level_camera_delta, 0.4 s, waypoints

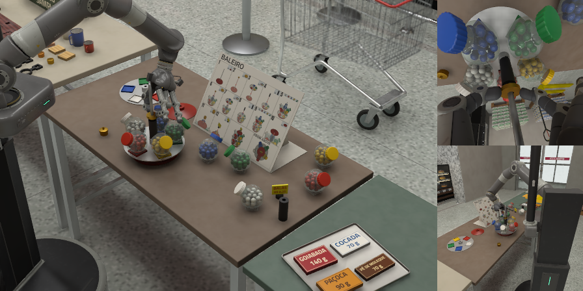R -258 1322 2076, -25 87 -43, 63 -19 -75, 33, tips 0 -28 157, 30 126 156, 0 28 161, -30 122 159. Base. Camera 1493, -1 58 82, 100 1 0

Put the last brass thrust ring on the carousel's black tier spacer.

R500512500500500500485t500507497i500499501m500490496r500500500 B500500500
